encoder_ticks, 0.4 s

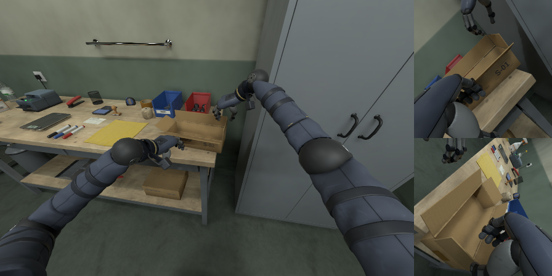R joints 87 1 -51 39 -102 76 117, 718 22 1081, 33 -2 -94, 4 100 0, 41, tips 14 19 124, 21 75 125, 4 75 125, -12 76 122, -28 78 109. L joints 31 49 -23 131 38 -76 31, 519 204 1002, 32 -6 -95, -90 30 -32, 66, tips 15 -6 125, 21 -87 126, 4 -88 125, -12 -88 122, -27 -90 109. Torso joints 675. Camera 137 14 1400, 79 13 -60, 16 -99 0
3040,2059,1467,2489,887,2910,3385,41,14,19,124,21,75,125,4,75,125,-12,76,122,-28,78,109,2401,2607,1781,3543,2482,1185,2396,66,15,-6,125,21,-87,126,4,-88,125,-12,-88,122,-27,-90,109,675

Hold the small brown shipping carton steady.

3047,2042,1464,2450,881,2903,3420,42,15,19,124,21,76,125,4,75,125,-12,76,122,-27,78,110,2411,2598,1765,3536,2468,1179,2388,66,15,-6,125,21,-87,126,4,-87,125,-13,-89,122,-27,-90,109,675
